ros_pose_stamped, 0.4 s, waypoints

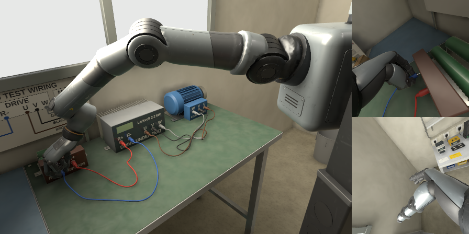R 451 -306 566, 76 52 -39, 42 -85 -32, 96, tips 17 -13 122, 29 106 123, 6 107 125, -18 107 121. L 197 835 55, 9 5 -99, 57 -82 1, 7, tips 17 -36 123, 25 -59 125, 6 -59 124, -14 -43 56. Base. Camera -474 517 566, 88 -11 -46, -14 -99 -3
right_pose: {position: {x: 0.4506, y: -0.3058, z: 0.5657}, orientation: {x: -0.827, y: -0.105, z: -0.491, w: 0.253}}
right_gripper: {position: 0.0960}
right_thumb: {thumb_x: 0.0168, thumb_y: -0.0127, thumb_z: 0.1219}
right_index: {index_x: 0.0291, index_y: 0.1060, index_z: 0.1235}
right_middle: {middle_x: 0.0056, middle_y: 0.1070, middle_z: 0.1246}
right_ring: {ring_x: -0.0180, ring_y: 0.1068, ring_z: 0.1211}
left_pose: {position: {x: 0.1967, y: 0.8353, z: 0.0551}, orientation: {x: -0.954, y: -0.296, z: -0.050, w: 0.009}}
left_gripper: {position: 0.0068}
left_thumb: {thumb_x: 0.0168, thumb_y: -0.0358, thumb_z: 0.1234}
left_index: {index_x: 0.0245, index_y: -0.0587, index_z: 0.1250}
left_middle: {middle_x: 0.0056, middle_y: -0.0594, middle_z: 0.1239}
left_ring: {ring_x: -0.0135, ring_y: -0.0427, ring_z: 0.0564}
base: {forward: 0.0000, left: 0.0000, turn_left: 0.000}

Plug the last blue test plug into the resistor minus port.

right_pose: {position: {x: 0.4505, y: -0.3059, z: 0.5656}, orientation: {x: -0.827, y: -0.105, z: -0.491, w: 0.253}}
left_pose: {position: {x: 0.2031, y: 0.8405, z: 0.0557}, orientation: {x: -0.954, y: -0.296, z: -0.051, w: 0.009}}
left_gripper: {position: 0.0000}
left_thumb: {thumb_x: 0.0198, thumb_y: -0.0508, thumb_z: 0.1194}
left_index: {index_x: 0.0236, index_y: -0.0497, index_z: 0.1220}
left_middle: {middle_x: 0.0056, middle_y: -0.0539, middle_z: 0.1215}
left_ring: {ring_x: -0.0134, ring_y: -0.0428, ring_z: 0.0564}
